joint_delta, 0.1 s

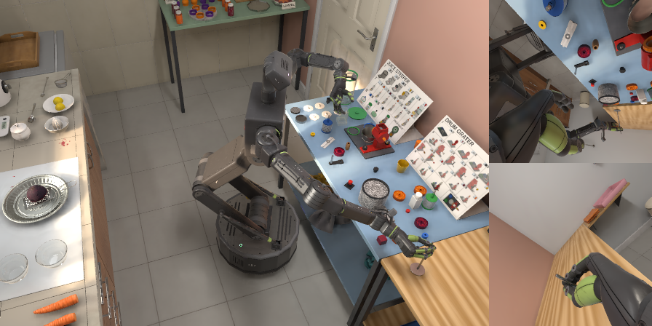R joints 88 49 -120 59 -5 -45 -144, 724 -533 186, 100 4 -6, 3 -100 -8, 0, tips 16 41 122, 24 50 125, 6 53 123, -10 43 56, -22 42 51. L joints 69 77 -55 118 135 -65 167, 401 166 298, 42 -91 -2, 47 19 86, 61, tips 15 -9 124, 24 -84 125, 6 -85 125, -10 -40 66, -22 -39 60. Torso joints 344. Base. Camera 121 -1501 1569, -9 69 -72, 99 14 0

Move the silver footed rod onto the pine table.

R496493501487501505502502t499494502i500502501m500500503r500497510l501497509 L500500500500500500500499t500500500i500499500m500499500r500500500l500500500 B500500500
